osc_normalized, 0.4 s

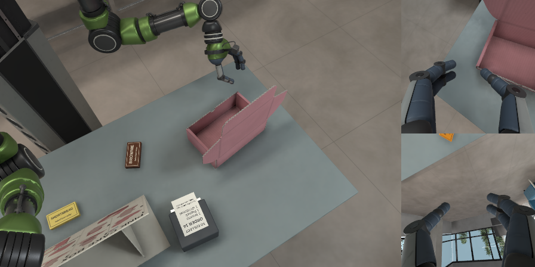R 487 -516 340, 44 -41 -80, 76 65 9, 68, tips 0 -43 145, 12 42 146, -12 42 146. L 491 370 161, 53 12 -84, -8 -98 -19, 45, tips 0 32 146, 12 -30 147, -12 -30 147. Base. Camera 738 -295 1004, -26 41 -87, 89 46 -4

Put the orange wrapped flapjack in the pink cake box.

[0.006, -0.101, -0.281, 0.228, -0.009, -0.125, -0.08, 0.000, 0.000, 0.000, 0.000, 0.000, 0.000, 0.000, 0.000, 0.000, 0.001, -0.006, 0.002, 0.000, 0.000, 0.000, 0.28, 0.000, 0.000, 0.000, 0.000, 0.000, 0.000, 0.000, 0.000, 0.000, 0.000, -0.002, 0.000]
